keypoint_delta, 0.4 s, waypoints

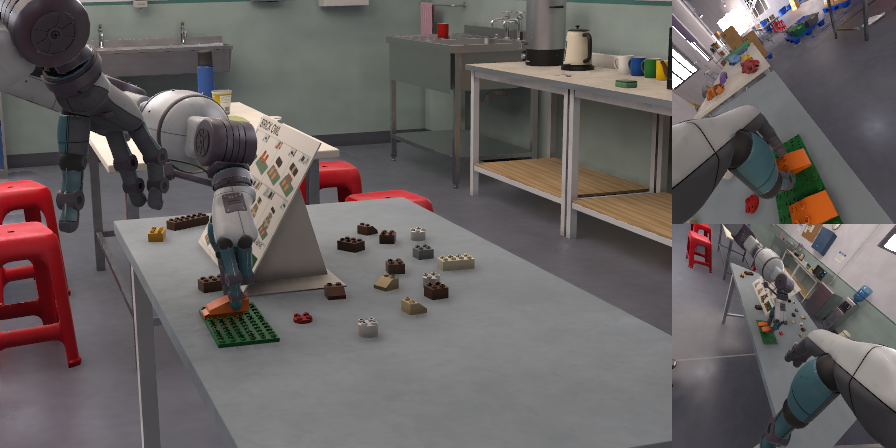R -271 261 1271, 1 100 0, 43 0 90, 119, tips 21 -14 152, 30 130 154, 6 130 155. L -172 494 1690, 1 100 1, -29 -1 96, 13, tips 22 -35 153, 23 -81 154, 9 -56 79. Base. Camera 554, 0 22 98, 100 2 0

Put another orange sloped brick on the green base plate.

R500500500t500500500i500500500m500500500 L501507504502500482495499506t502483495i502517495m500499500 B500500500
